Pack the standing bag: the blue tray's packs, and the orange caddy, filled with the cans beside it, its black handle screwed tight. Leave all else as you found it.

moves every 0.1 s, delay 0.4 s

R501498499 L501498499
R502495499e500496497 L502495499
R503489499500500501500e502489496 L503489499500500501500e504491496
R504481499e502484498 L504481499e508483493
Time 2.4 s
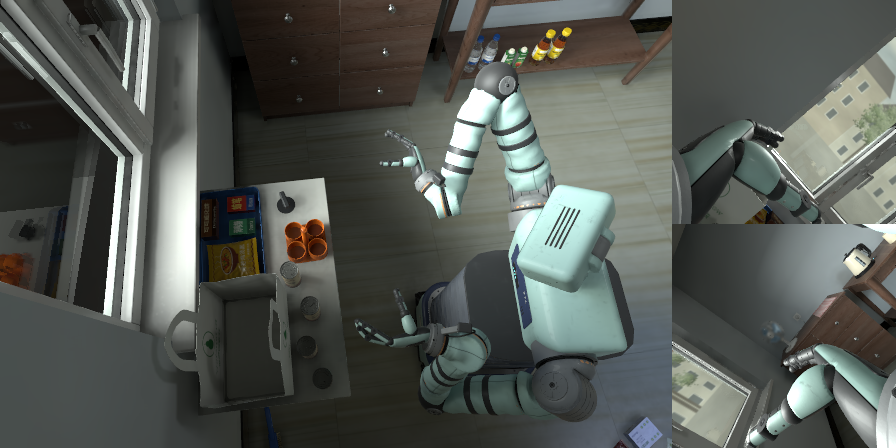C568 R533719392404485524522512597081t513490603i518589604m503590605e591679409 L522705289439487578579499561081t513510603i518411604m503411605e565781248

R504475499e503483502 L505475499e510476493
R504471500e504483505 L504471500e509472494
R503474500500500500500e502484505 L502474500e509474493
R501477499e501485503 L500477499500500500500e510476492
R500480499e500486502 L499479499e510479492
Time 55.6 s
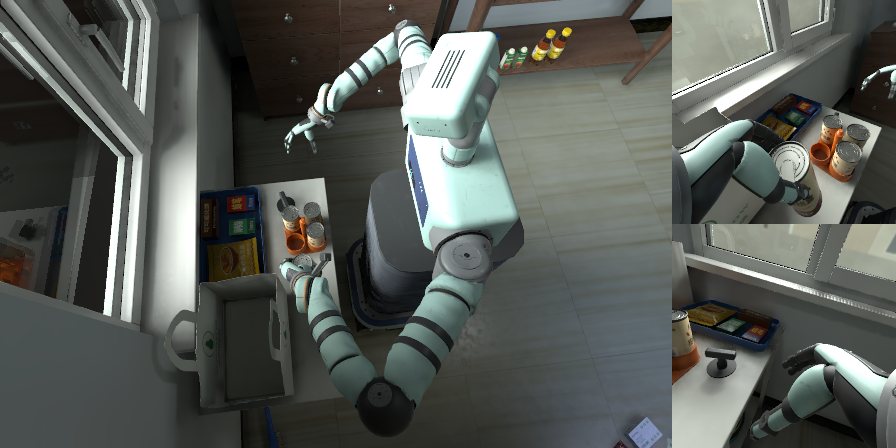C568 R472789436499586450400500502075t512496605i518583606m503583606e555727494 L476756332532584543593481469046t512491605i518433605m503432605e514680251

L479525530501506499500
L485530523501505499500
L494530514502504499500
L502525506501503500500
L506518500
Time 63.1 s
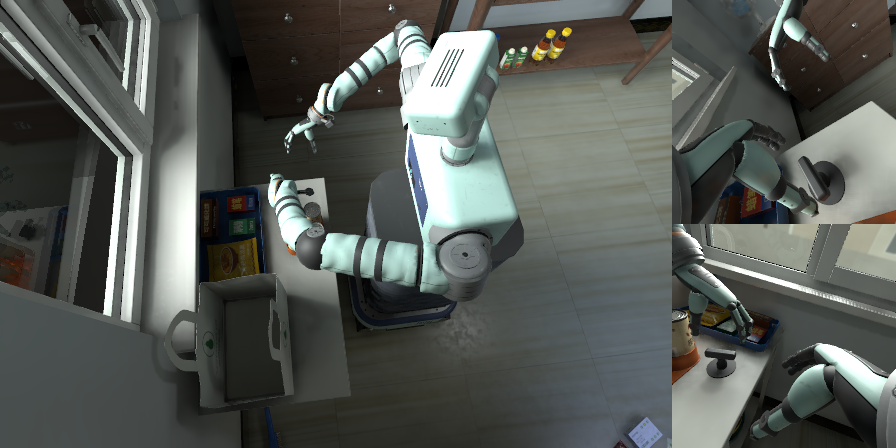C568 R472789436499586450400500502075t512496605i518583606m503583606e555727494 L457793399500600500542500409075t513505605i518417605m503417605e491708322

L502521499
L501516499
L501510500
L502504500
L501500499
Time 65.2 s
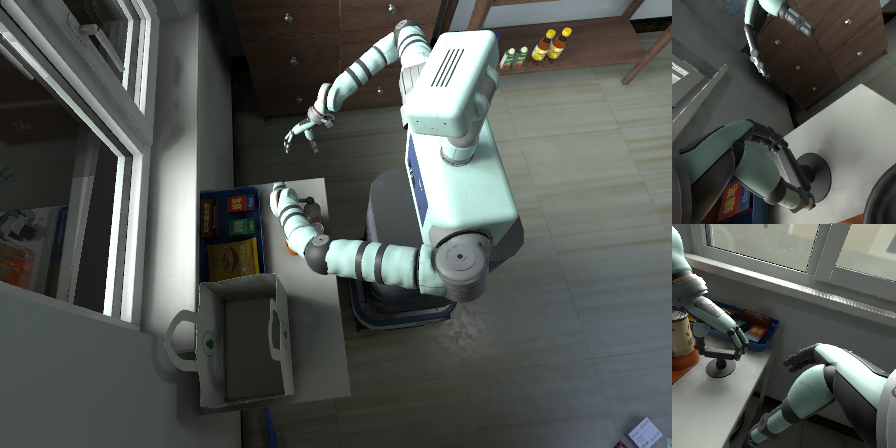C568 R472789436499586450400500502081t512492604i518587605m503587605e555727494 L457805399500600500539500408060t513500605i517427605m504427605e495721323

R497501491497493498500 L501479499
R493504483495490497500 L501471499t502467495m500512498e491473498
R490505475493487496500 L502465500
R489506472492486496500 L502459499500501500500
R488506472493486496500 L504455498500502500500
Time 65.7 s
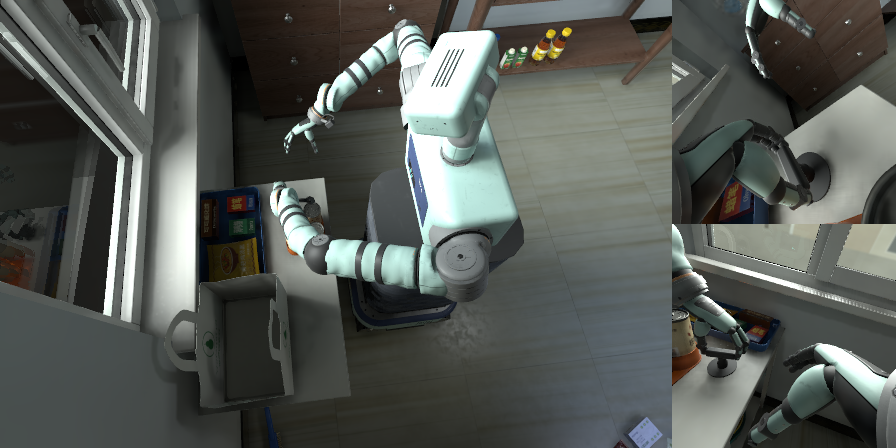C568 R472790434502586448400501498081t512492604i518587605m503587605e550725495 L457802398500600500539501408056t513497605i518428605m503428605e493717321

R489505470493485496500 L508454496500504499500
R491504470492485496500 L512456492500506499500e496469484
R492504472491486496500 L516465485500508500500e497474479
R492504473492486496500 L519476478499509500500
R491505473492485496500 L521482468500511499500
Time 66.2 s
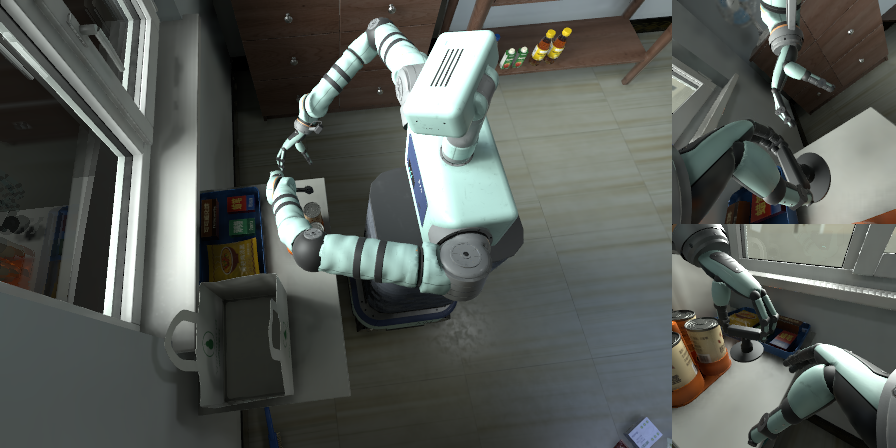C568 R466794421522577441404507473081t512492604i518587605m503587605e532729490 L458782398499600501537501407056t513497605i517428605m503428605e489698317

R491505473492485496500 L522485460500512499500
R491506471493486496500 L521488459500511499500
R491507470493486497500 L520490463500510499500
R490508468492486497500 L517493470499509499500
R491510467493486496500 L513497479499507499500
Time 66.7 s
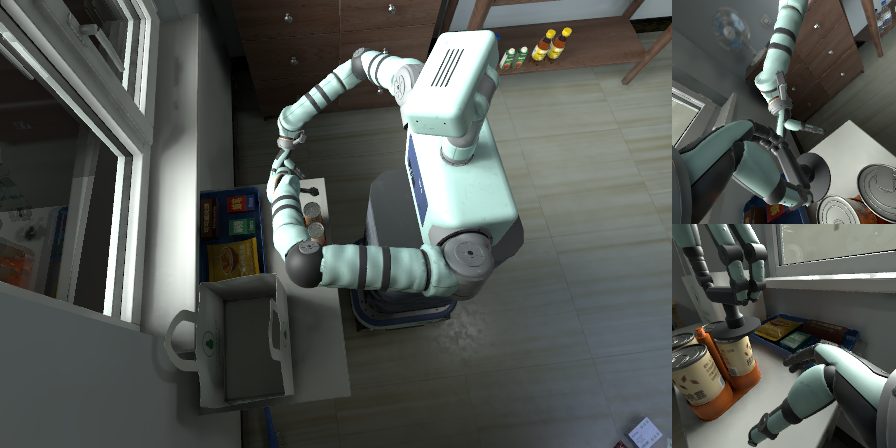C568 R461797404548563439418507443081t512492604i518587605m503587605e520744476 L468767384499600501519501402056t513497605i517428605m503428605e488687299

R494510469494487496500 L508503489
R499510473495488497500e477506447 L503507496
R506509481497492499500e491508463 L502505499
R512508487499497500500e503508483
R514507491e508508495
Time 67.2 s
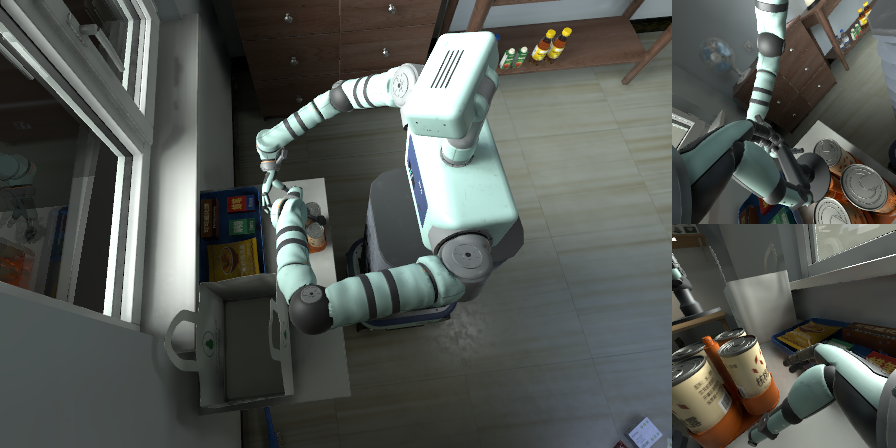C568 R457802388566551445435503424081t512492604i518587605m503587605e503751450 L475764371500600500506500400056t513497605i517428605m503428605e491688284

R515506492 L502498500
R513506492
R509504493500500500500
R506502496
hold
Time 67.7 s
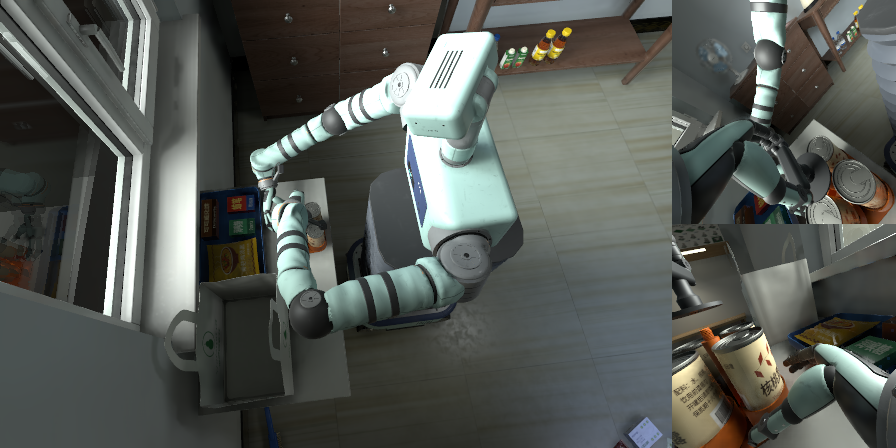C568 R461807380572547450443500418081t512492604i518587605m503587605e504755441 L475766370500600500505500400056t513497605i517428605m503428605e491689284

R501498500
hold
Rt500504501i500495501m500498500 L501499500
Rt500507501i500493501m500495500 L501502501500501500500
Ri500493501 L501506502e499506503
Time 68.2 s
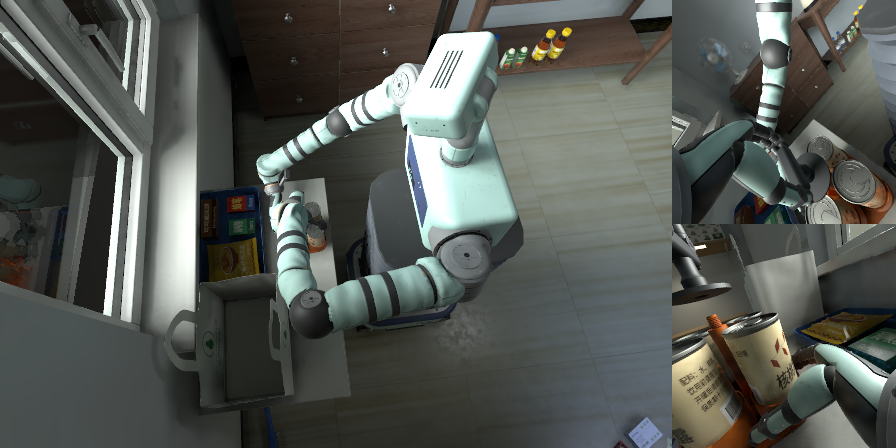C568 R464809378572547450443500418081t512492604i518587605m503587605e506757441 L475766370500600500505500400056t513497605i517428605m503428605e491689284

Rt500504500i500495500m500495500 L501507502501501500500e499506503
Rt500503500i500496500m500495500 L501506501e499507502
Rt500503500i500497500m500495500 Le499506501
Rt500503500i500496500m500495500 L502499500
Rt500503500i500496500m500495500 L502498500
Rt500503500i500496500m500495500
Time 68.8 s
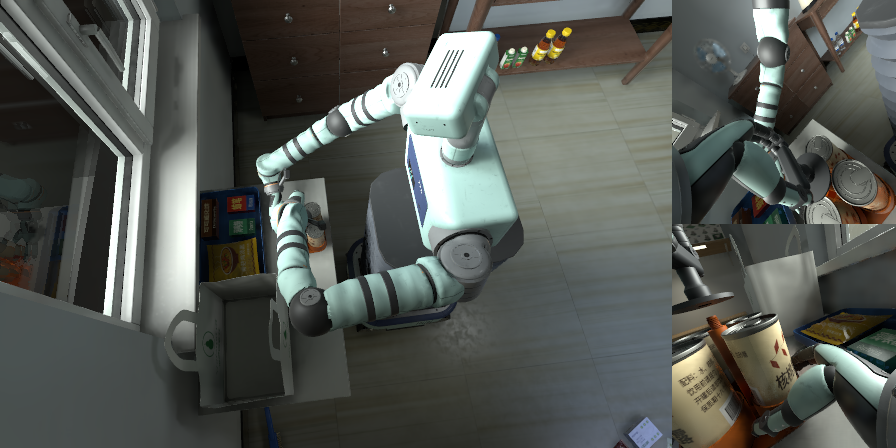C568 R464809378572547450443500418069t513499605i518578606m503582605e506757441 L475769371500600501504501400056t513497605i517428605m503428605e491692285

Rt500503500i500496500m500495500
Rt500498500i500501500m500495500
Rt500504500i500497500m500498500
Rt501518499i500489499m500495499
Rt502530496i499481498m500491498
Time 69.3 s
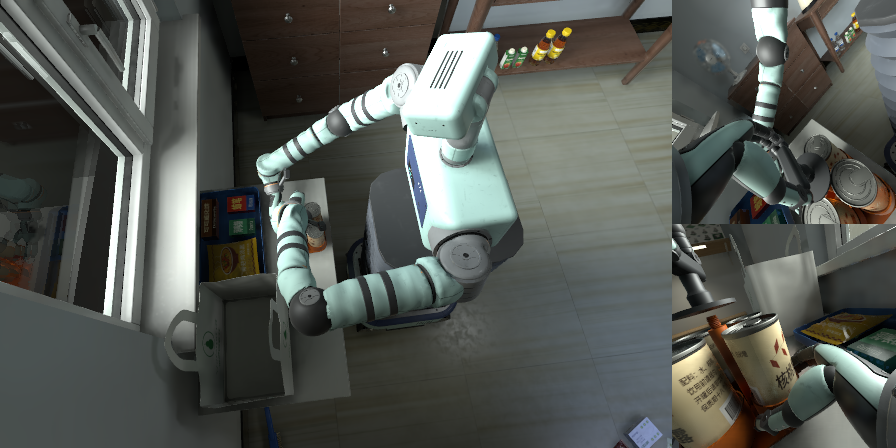C568 R464809378572547450443500418060t513502605i518574606m503573606e506757441 L475770371500600501504501400056t513497605i517428605m503428605e491692285

Rt502531496i499480498m500489498
Rt502532494i499478497m500486498
hold
L501499500
Rm501487498 L500501500500499499500
L500502499
L501503499
L502504500
L502504500
L502502500
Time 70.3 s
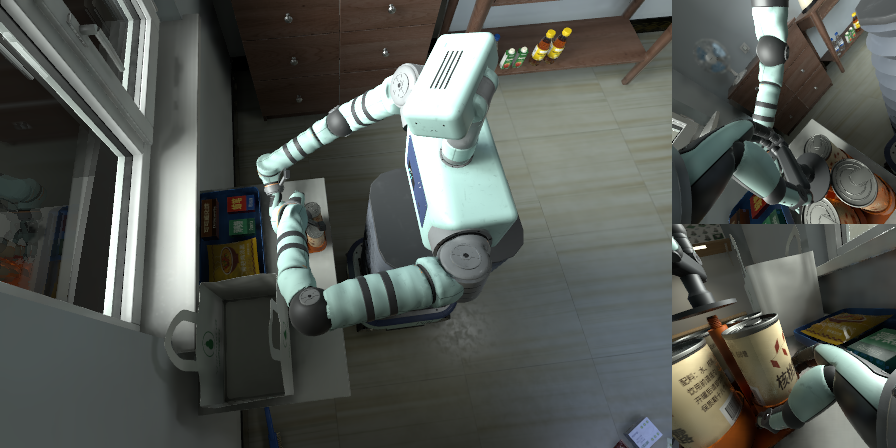C568 R464809378572547449443500418055t513505605i517572605m503573605e506757441 L475771371501600501505501400056t513497605i517428605m503428605e491693285

L501501500
L501500500500503501500
L501500500500509501500
L501500499500516500500
L501500499500522500500
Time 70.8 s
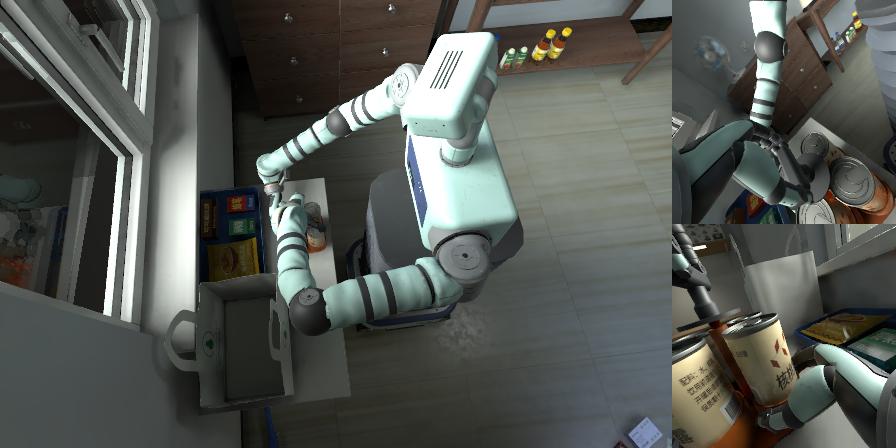C568 R464809378572547449443500418055t513505605i517572605m503573605e506757441 L475773371501600501505501400056t513497605i517429605m503428605e490694286

L502500500500523500500
L502500500500519500500
L501500499501513500500
hold
hold
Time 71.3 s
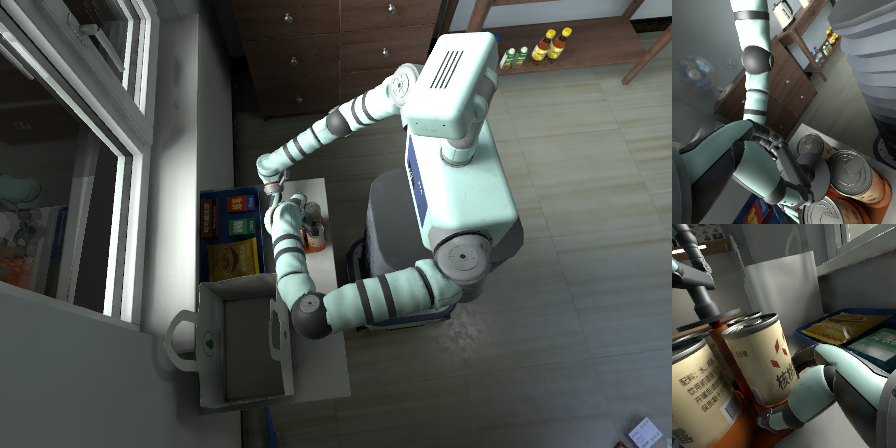C568 R464809378572547449443500418055t513505605i517572605m503573605e506757441 L475773371501600500478500402056t514497605i517429605m503428605e491704286

hold
Lt500483499i500511499m500505499
Lt500501500i500501500m500501500
Li500499500m500499500
Lt500501500i500499500m500498500
Lt500501500i500498500m500498500
Lt500502500i500497500m500497500
Lt499508500i500491500m500490500
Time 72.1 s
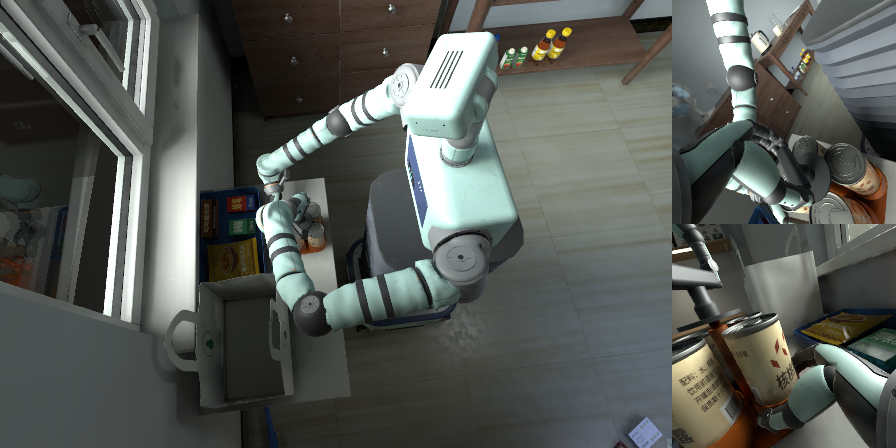C568 R464809378572547449443500418055t513505605i517572605m503573605e506757441 L475773371501600501464501407060t514500605i517427605m503427605e491707287

L502498500t499506500i500491500
Lt499503500
Lm501498500
L507499499499500500500t500499500
L519500499499500501500
L520500503499498501500e500492498
L509499509500495501500e498492506
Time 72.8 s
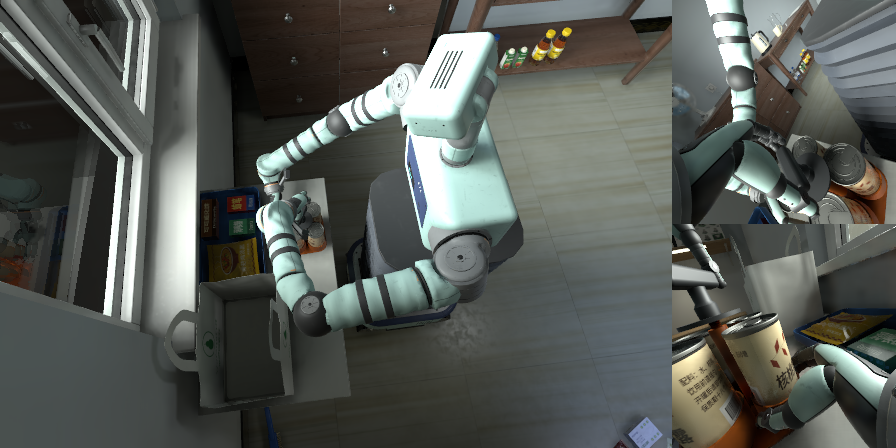C568 R464809378572547449443500418055t513505605i517572605m503573605e506757441 L475773371501600501464501407077t513506605i517416605m503417605e491707287

L499498511500492500500
L493498506500491500500
L489499502500492500500
L485499501500492500500
L483499505500491500500t498500500
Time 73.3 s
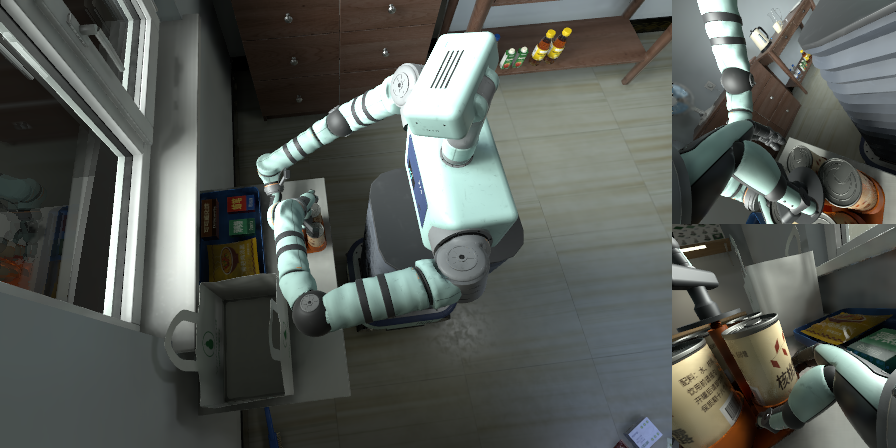C568 R464809378572547449443500418055t512505605i517572605m503573605e506757441 L480774374500600500469500405076t513505605i517416605m504416605e490703288

L482499509500491501500t497500500
L485499513500492501500t496499500
L490499517501492500500
L496499519501492500500t496497500
L502499518500491501500t497497500
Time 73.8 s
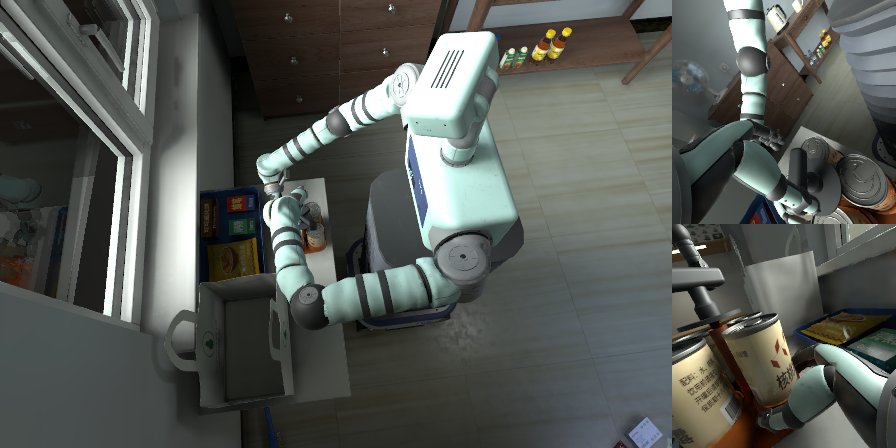C568 R464809378572547449443500418055t512505605i517572605m503573605e506757441 L473774376501600499485499401077t515506605i517416605m504416605e490702292

L507499515500491501500t498496500
L512498512500492501500e498479517
L515498507500491501500t501497501
L517499502500491500500t503497501
L517499495500491500500t504498501
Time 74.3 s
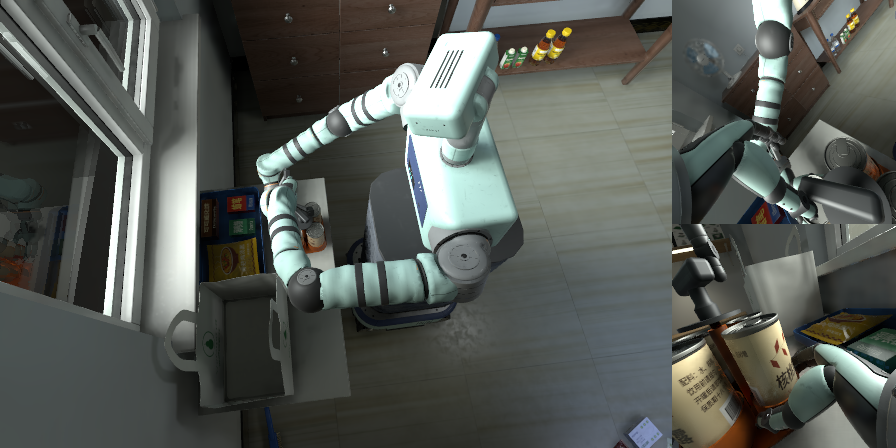C568 R464809378572547449443500418055t513505605i517572605m503572605e506757441 L469774386500600499503499400077t510506604i517416605m504416605e488698301

L515499488500492500500t505499501
L511499484500492499500t506502500
L506499480500491500500t505504500
L500499479500491500500t504505499
L493499480500491500500t502507499
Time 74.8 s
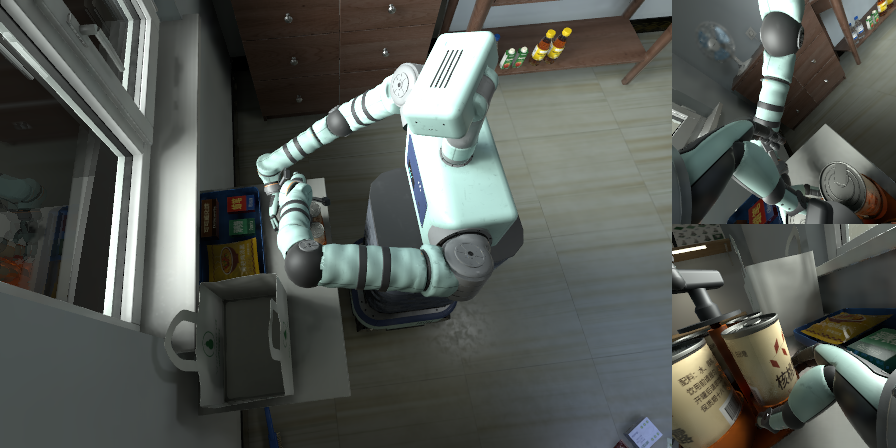C568 R464809378572547449443500418055t513505605i517572605m504572605e506757441 L476774387500600499518499402072t509501605i517416605m504416605e488685306

L487499483500491500500t500507499
L484499487500491500500t498506499
L481499492500491500500t496505499
L479499497500492501500t495503499
L481499502500492501500t494501499
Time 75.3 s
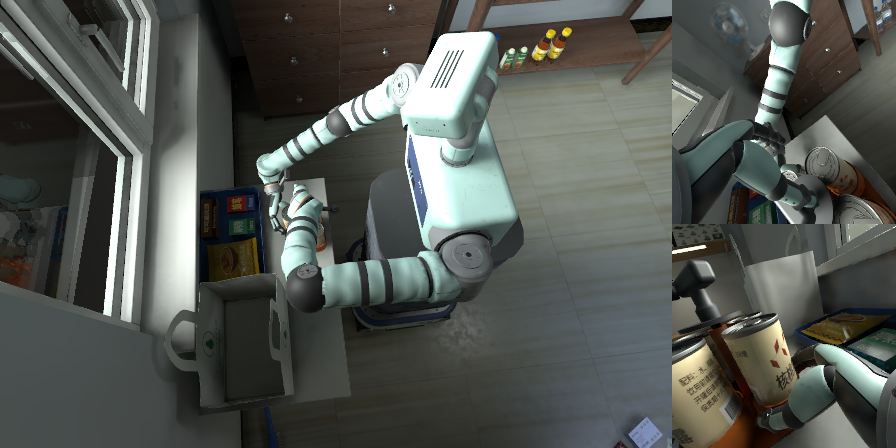C568 R464809378572547449443500418055t513505605i517572605m504572605e506757441 L476774377500600500534500406074t517503605i517416605m504416605e489690293

L483499508500492500500t493498500
L487499513500492500500e497503518
L492498516500491501500t496495501e498504517
L498499516500491501500t498494501
L504499516500492501500t500494501
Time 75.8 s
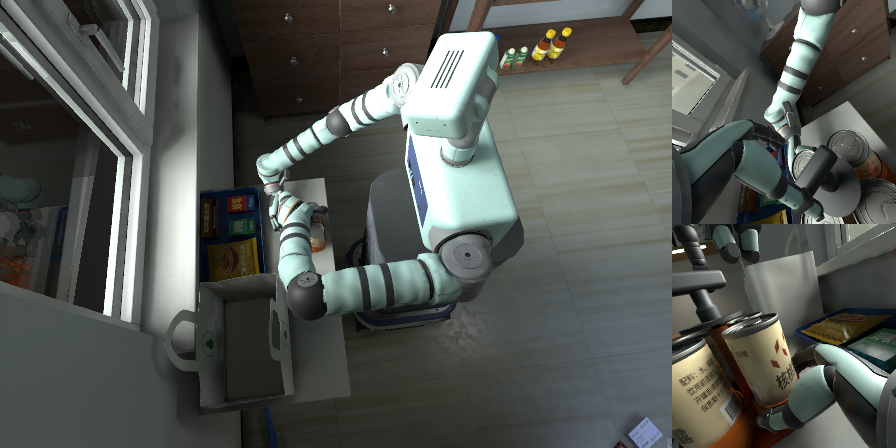C568 R464809378572547449443500418055t513505605i517572605m503572605e506757441 L465775375500600500549499413081t515510603i517416605m504416605e489692294

L509499513500492500500t501494501
Rt501532495i500479497m500487498 L514499509500491500500t503495501
L517499503500491500500t504497501
L519499497501491501500t505499501
L517499491500491501500t506502501
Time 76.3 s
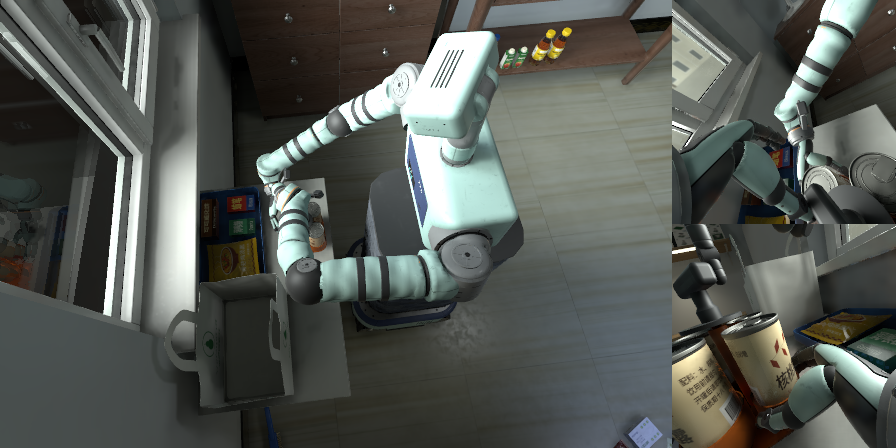C568 R464809378572547449443500418055t513505605i517572605m503572605e506757441 L463775384500600499563499422077t508506604i517416605m504416605e488695302

L514499486500492500500t505504500
L510499482500492500500t504505499
L505499478500491500500t502507499
L499499477500491500500t500507498
L493499479500492500500t498507498
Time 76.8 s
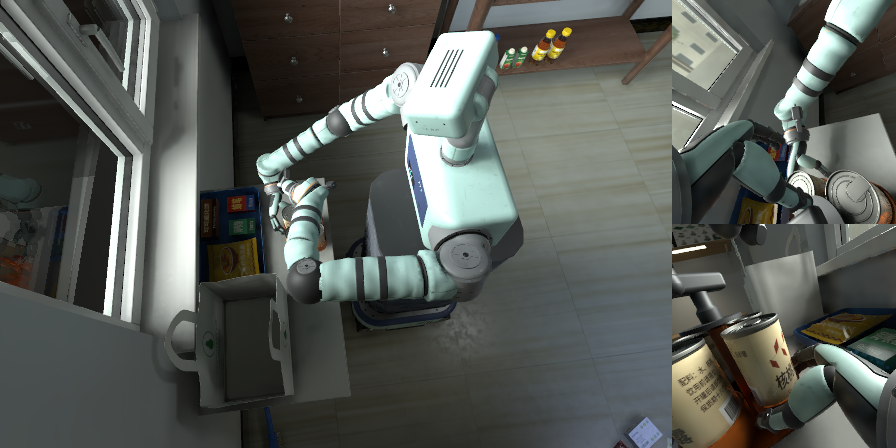C568 R464809378572547449443500418055t513504605i518572605m503572605e506757441 L470775383500600500575500434070t512499606i517416605m504416605e488698300

L488499482499492500500t496505498
L483499486499491500500t495504499e500496496
L481499492500491500500t494502500e499497502
L481499498500492500500t494500500
L483498503500492500500t494497501
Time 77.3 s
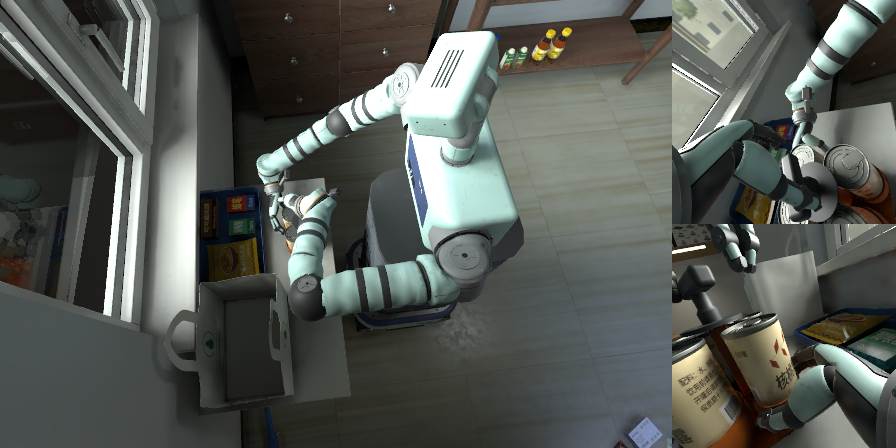C568 R464809378572547449442500418055t513504605i518572605m503572605e506757441 L470775372500600500585500447077t518506604i517416605m504416605e489699292

L486499508500492501500t496494501
L490499512500492501500t498493502
L495499515500491500500t500492502
L502499515500491500500t502493502
L508499514500492501500t504494501
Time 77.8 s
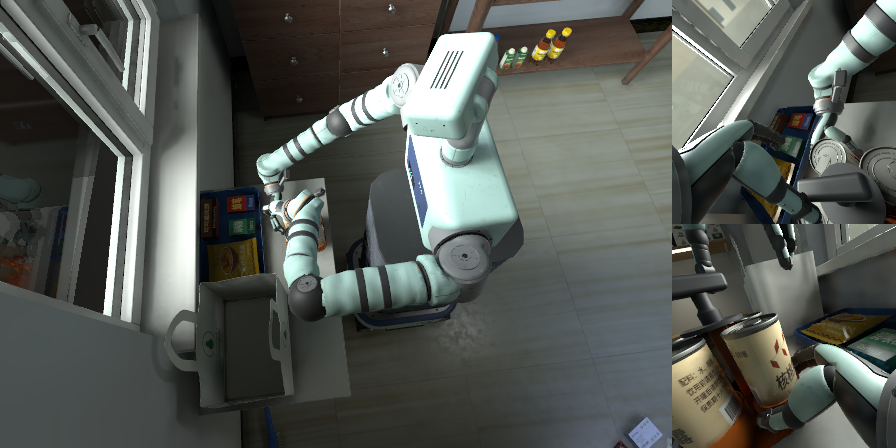C568 R464809378572547449443500418055t512504605i518572605m503572605e506757441 L460775370501600500592499462081t511511603i517416605m504416605e489698295

L513499511500492501500
L517499506500491501500t506499500
L519498500500491501500t506503500
L520499495500491500500t505505500
L518499489500491500500t503506499
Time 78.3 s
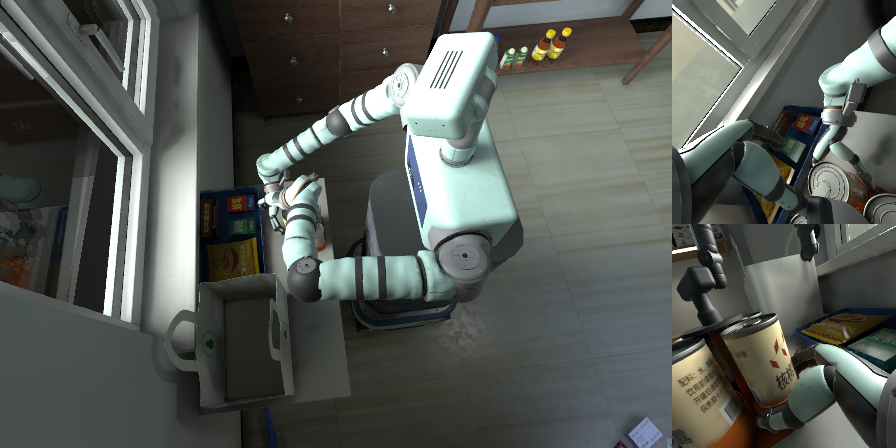C568 R464809378572547449443500418055t512504605i518572605m503572605e506757441 L459776378500600499597500477072t508501605i517416605m504416605e488700305

L515499485500491500500t501507499e500495496
L510499482500492500500t499507498
L506499482500492500500t497507499
L504499484499491499500
L501499486499491500500t495504499
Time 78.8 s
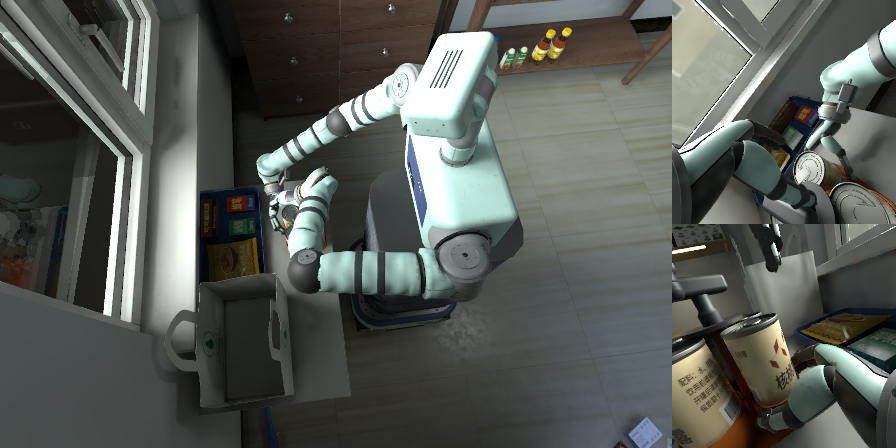C568 R464809378572547449443500418055t513504605i518572605m503572605e506757441 L468776376500600500600500494072t516501605i517416605m504416605e488699306

L499499489500494500500t495501499
L499498492t495499499
L504498498t495498500
L510499504t495498500
L513498508t498498501
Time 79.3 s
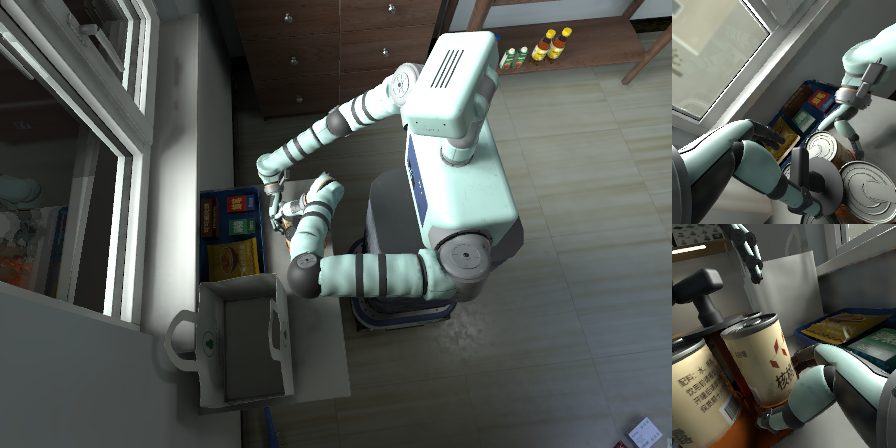C568 R464809378572547449442500418055t513504605i518572605m503572605e506757441 L470776368500600500599500511080t516509604i517416605m504416605e488698304

L512497508t501498501
L508497505t502498501
L504498502
hold
hold
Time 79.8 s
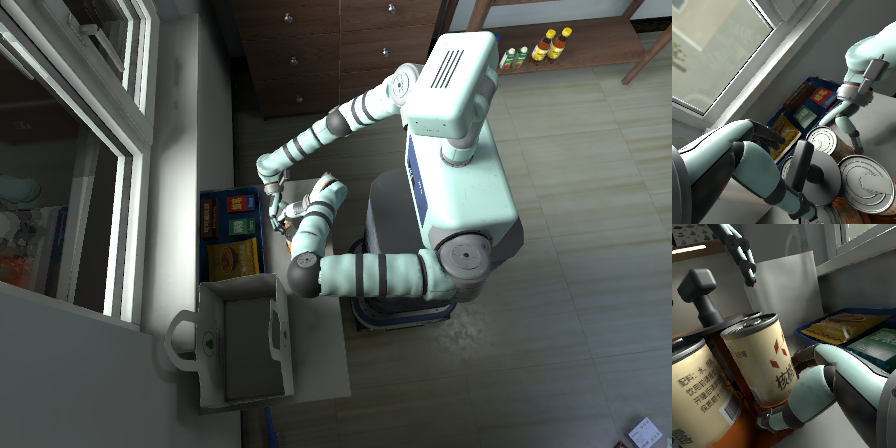C568 R464809378572547449442500418055t512504605i518572605m503572605e506757441 L474776369500600500599500512078t510507604i517416605m504416605e488698306

Lt501498500i500503500m500503500
Lt501492500i500508500m500509500
Lt501489500i500511500m500512500
Lt500490500i501511500m500512500
Lt500490500i501511500m500511500
Lt500491500i500504500m500505500
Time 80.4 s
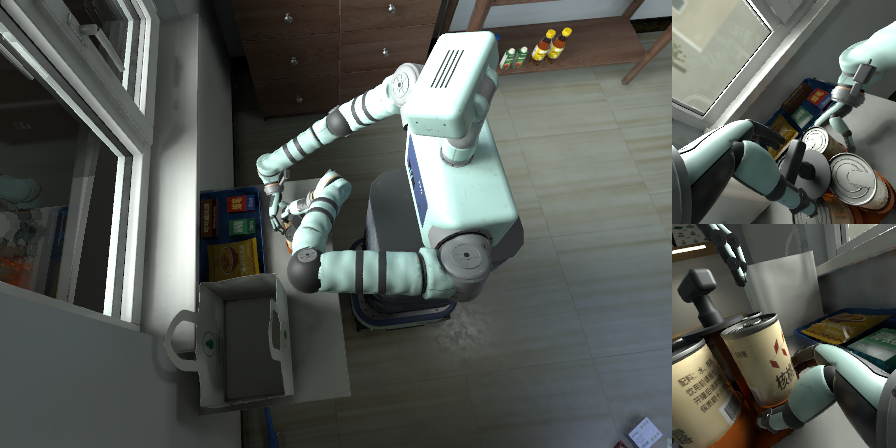C568 R464809378572547449442500418055t512504605i518572605m503572605e506757441 L475775370500600500599500511073t512504605i517418605m504418605e488698307

Lt500497500i500505500m500504500
Lt500497500
hold
Lt500489498i500507499m500504499
L501499500500502500500t500499500i500501500m500501500
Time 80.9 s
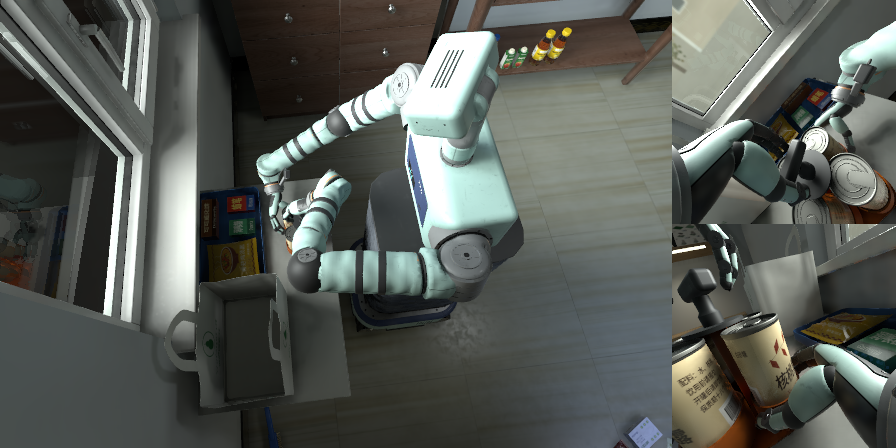C568 R464809378572547449442500418055t512504605i518572605m503572605e506757441 L475775370500600500599500511044t513489605i518432605m504433605e488698307

L501498500500515500500i500499500
L500498500500528500500m500498500
L500498500501533500500t500502500e502499472
L501498499501534500500
L501498500500533500500
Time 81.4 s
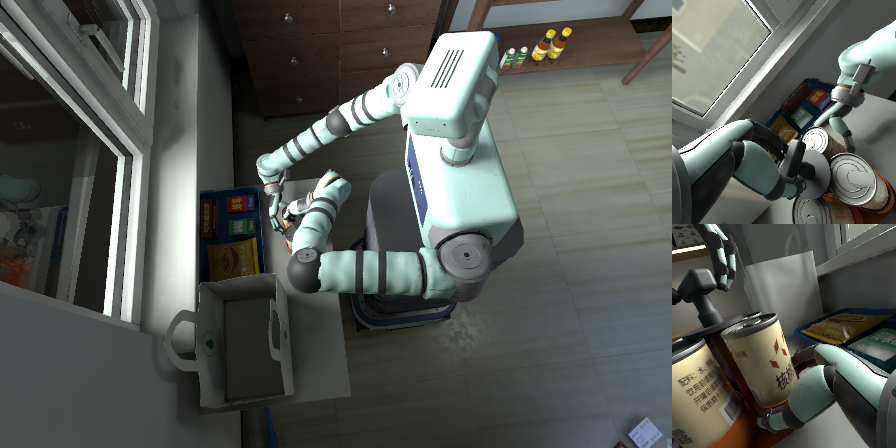C568 R464809378572547449442500418055t513504605i518572605m503572605e506757441 L475775370500600499600500507034t513484604i518438605m504436605e488698304

L500499500500532500500
L501498500501530500500
L501498500501528500500t497499500e502487490
L501498500501525499500
L501498500500523499500t494498500
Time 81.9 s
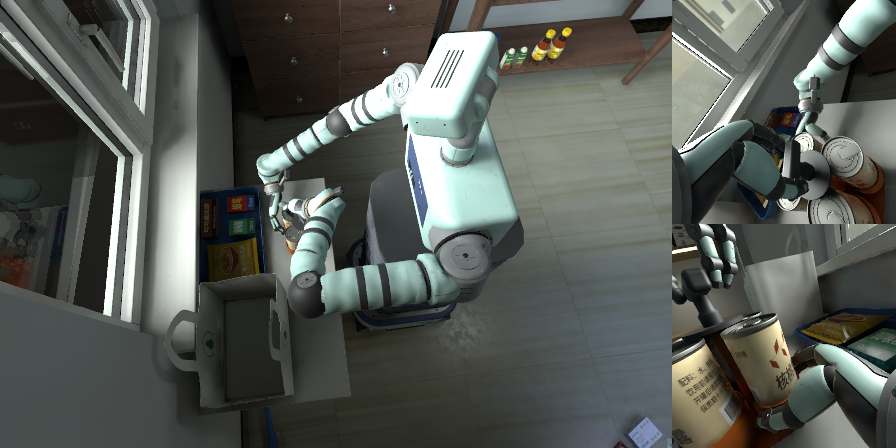C568 R464809378572547449442500418055t512504605i518572605m503572605e506756441 L474775370500600499586500448040t514487605i517434605m504435605e489696291

L501499500500521500500t493498499i502502500
L501498500500517500500t493498499i502501500
L501498500500510500500t495494499i502504500m500501500
Lt495490499i502506500m500503500
L502498500500502500500t494487498i502508499
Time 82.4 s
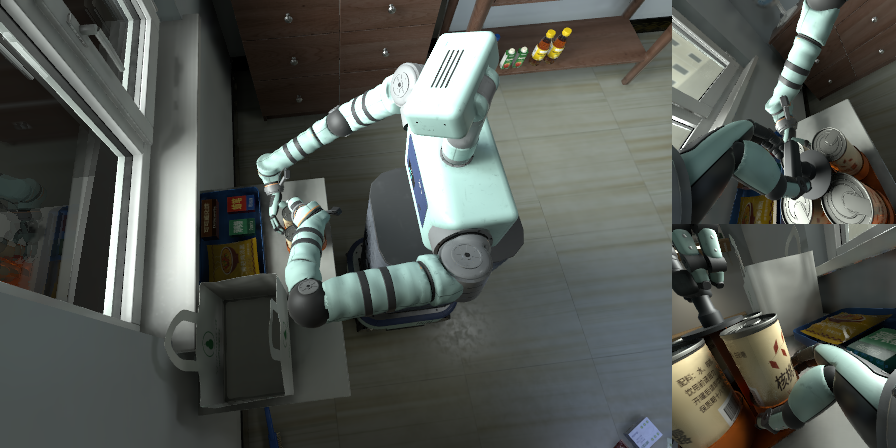C568 R464809378572547449442500418055t513504605i518571605m503572605e506756441 L474775371500600499552499414041t518487605i516433605m504435605e490689290

Lt494488498
Lt493490499i502507499
Lt495493499i502506499
Lt494498500i502501500m500496500
Lt493508501i501493501m500488501
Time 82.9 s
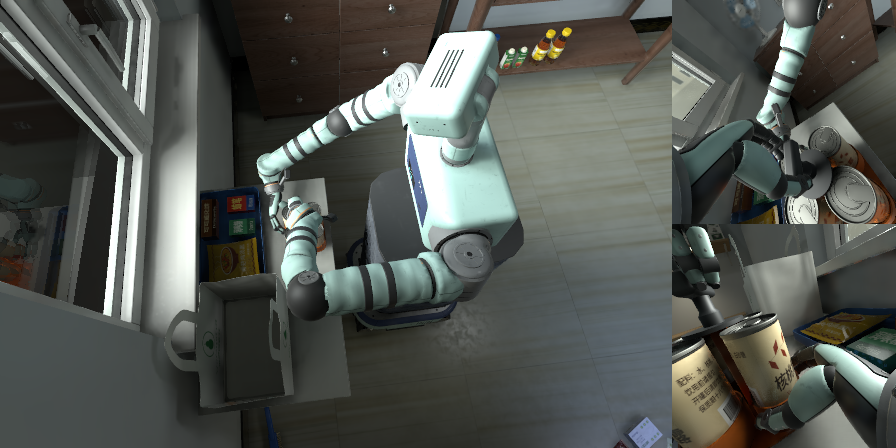C568 R464809378572547449442500418055t513503605i518571605m503571605e506757441 L474775371500600500542500409038t520486604i515434605m504437605e490686292

Lt492514500i501487500m500486501
Lt492515500i502486500m500487500
L502499499t492514498i502488499
Lt494509498i502496499
Lt498503499i501500500m500498500
L502499499500503500500t501499500
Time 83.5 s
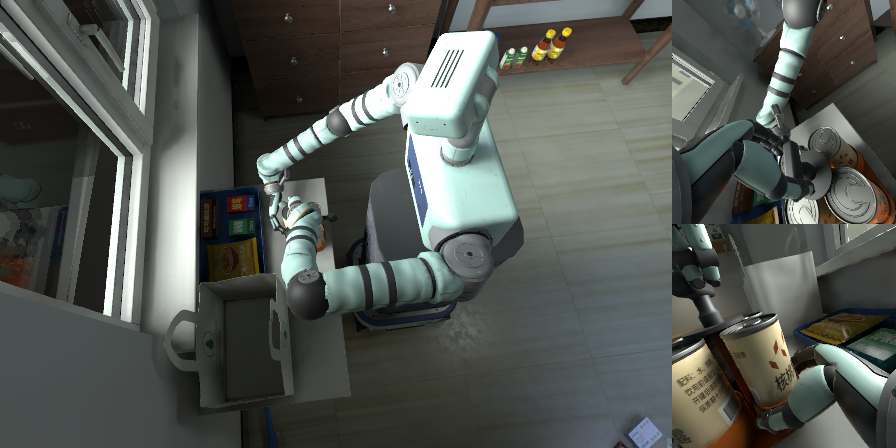C568 R464809378572547449442500418055t513504605i518571605m503571605e506756441 L474775371500600499541500409061t516497605i516423606m504424606e490686292

L504499500500515500500t502497501
L504499501501525500500i500501500
L502498501501523500500
Rt500534494m500489498 L502498500500517500500
L503499499500509500500
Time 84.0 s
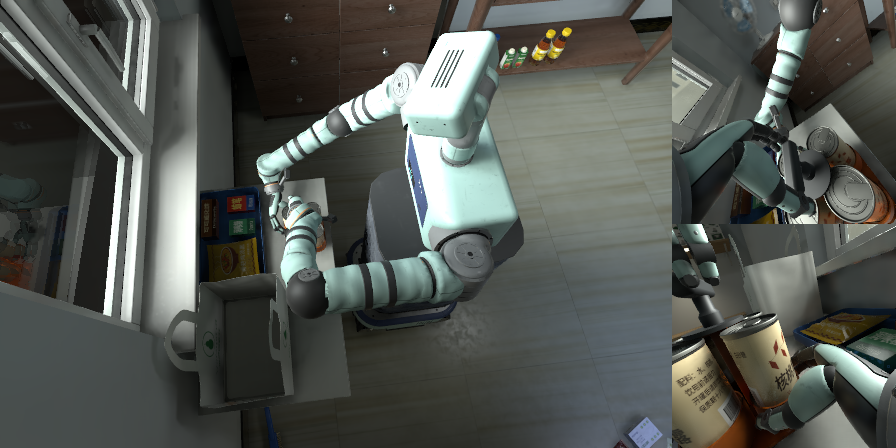C568 R464809378572547449442500418055t513503605i518571605m503571605e506756441 L475775371500600499531499405071t512503604i518419605m504420605e490682295

hold
hold
L501498499
Rt500526497i500485499m500492499 Lt500498500i500503500m500503500
Rt500509500i500495500m500497500 L501499499t500496500i500506500m500505500
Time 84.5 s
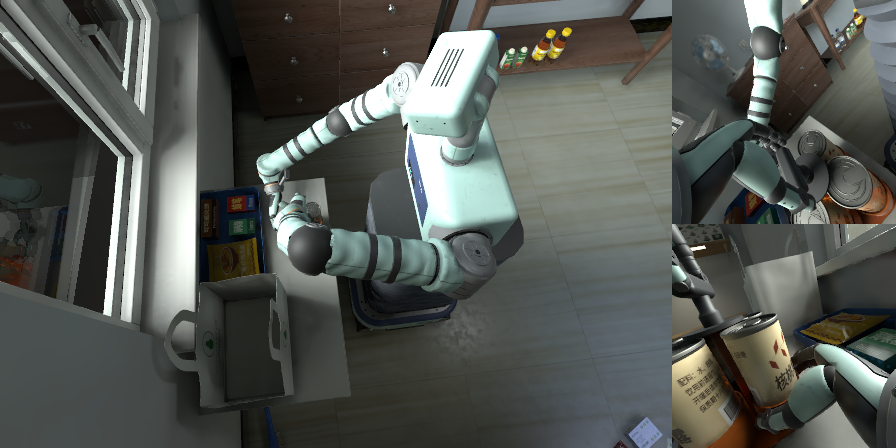C568 R464809378572547449442500418055t512504605i518571605m503571605e506756441 L475775371500600501505501400069t513502605i518420605m504420605e491672309

R501497499t500499500i500501500m500501500 L500499498499500501500t500496500
R501496499t500498500i500501500m500501500 Lt500496500i500506500m500505500
Rt500498500i500502500m500502500 Lt500496500i500506500m500505500
R502496500t500499500i500502500m500502500 Lt500501500i500501500m499500500
Rt500496500i500507500m500506500 Lt500489500i500508500m500503499
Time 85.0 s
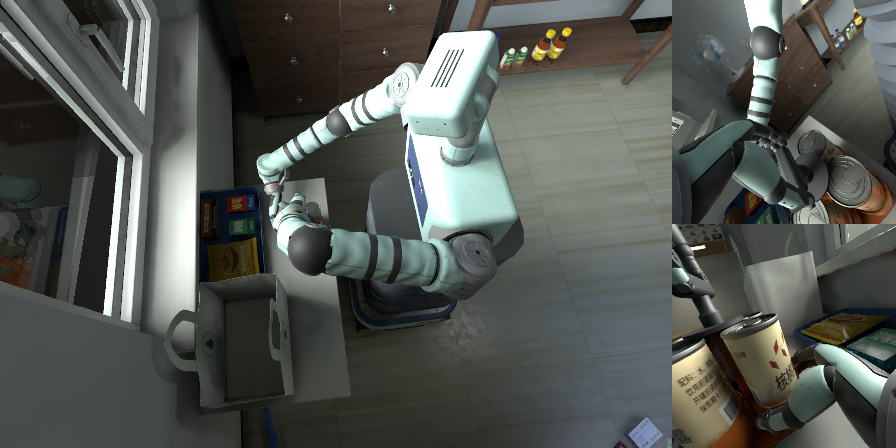C568 R464809378572547449442500418057t512502605i518572605m503572605e506756441 L475775371500600500505500400062t513499605i518425605m504424605e491671310

Rt500491500i500511500m500511500 Lt501476498i500515499m500507499
R501498499i500508500m501512500 Lt502466495i499522498m500511499
Ri500505500 Lt502468495
Ri500503500 Lt502467494i499523497m500513498
R500497500
